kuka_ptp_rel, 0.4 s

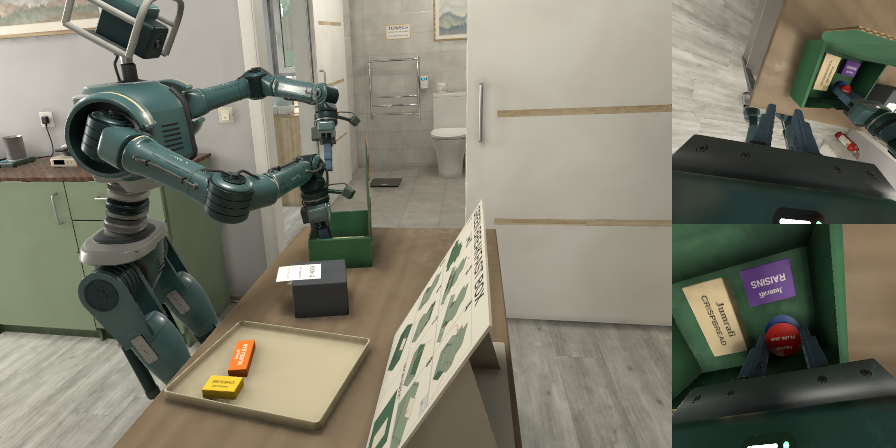R joints 66 26 -81 94 60 -86 67, 485 -77 35, 17 0 -99, -1 -100 0, 42. L joints 104 50 -106 96 -66 71 -140, 486 190 183, -1 -34 -94, 0 -94 34, 24. Torso joints 429. Base. Camera 556 -1370 522, -4 95 -31, 100 2 -6

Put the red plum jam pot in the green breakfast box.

R: PTP_REL {A1 0.08, A2 0.06, A3 0.02, A4 0.08, A5 0.08, A6 0.06, A7 -0.47}
R: GRIP(53.9)
